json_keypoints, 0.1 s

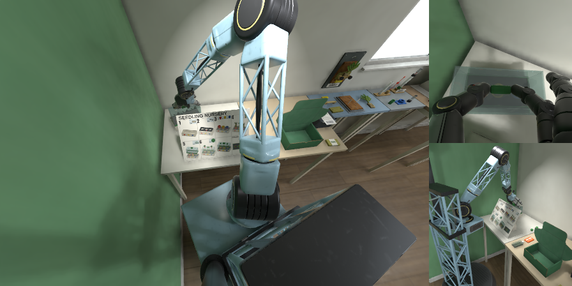R 795 0 168, 54 -3 -84, 2 -100 4, 38, tips 0 -32 175, 30 94 176, 0 30 178, -30 99 174. Base. Camera 4 171 843, 51 -26 -82, -46 -89 0
{"arm": {"points": [730.2, 3.5, 269.2, 794.4, 29.4, 167.0, 795.3, -28.6, 169.3], "thumb": [0.0, -31.6, 175.4], "index": [30.3, 94.3, 176.2], "middle": [0.0, 29.8, 178.0], "ring": [-30.3, 98.8, 174.5]}, "base": [0.0, 0.0, 0.000]}

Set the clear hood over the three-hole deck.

{"arm": {"points": [729.7, 1.7, 270.0, 794.0, 30.9, 168.1, 795.0, -31.7, 170.0], "thumb": [0.0, -34.6, 175.3], "index": [30.3, 94.2, 176.2], "middle": [0.0, 32.8, 178.0], "ring": [-30.3, 97.4, 175.5]}, "base": [-0.1, 0.0, 0.000]}
